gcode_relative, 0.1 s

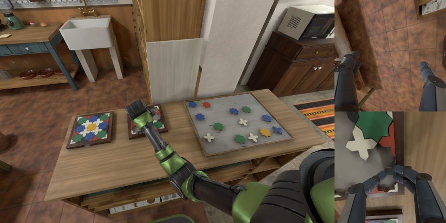R 609 26 840, -2 -1 -100, -100 -2 2, 15, tips 0 -17 145, 12 16 146, -12 16 146. L 166 492 650, 13 42 -90, -27 -85 -44, 126, tips 0 75 145, 12 -74 147, -12 -74 146. Base. Head -12 47. Camera 110 -15 1499, 66 -14 -73, -21 -98 0

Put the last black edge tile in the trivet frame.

T1 G91 G1 X0.0 Y0.0 Z0.0 A0.0 B0.0 C0.0 S22.0
